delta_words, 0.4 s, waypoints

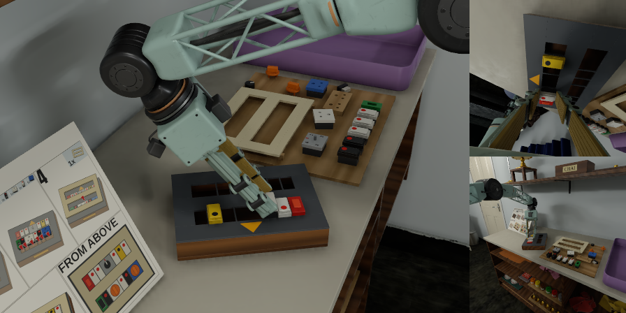R 36 673 877, 57 82 7, -13 0 99, 45. Base. Camera 758, -1 56 83, 100 1 0

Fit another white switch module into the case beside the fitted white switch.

R down 9 close 8 B500500500
